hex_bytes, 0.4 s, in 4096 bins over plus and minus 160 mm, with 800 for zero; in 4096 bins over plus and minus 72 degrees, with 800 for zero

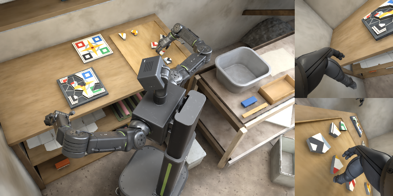R 190 1450 1498, -15 96 22, -84 0 -55, 63, tips 13 2 104, 20 77 105, 5 77 105, -8 34 55, -17 33 50. L -415 1381 823, 0 100 1, 78 0 -63, 79, tips 13 7 104, 20 -85 106, 5 -85 105, -8 -34 55, -18 -33 50. Base. Camera 1492, 5 80 59, 100 -6 0

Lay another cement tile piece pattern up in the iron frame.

84680489D8008008005837FF83F8008007CA8008017BE800800800800800800800800800800800800800054800800800800800800800800800800800800800800800800800800
